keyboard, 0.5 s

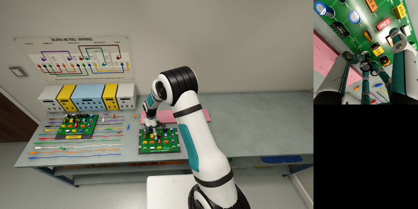R -35 854 521, 0 100 0, -100 0 -4, 25, tips 0 -20 146, 89 -29 145, 12 16 146, -12 17 146, -89 -29 145. Base. Camera 921, 0 75 66, 100 0 0

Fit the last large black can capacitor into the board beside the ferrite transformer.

> f4 x15
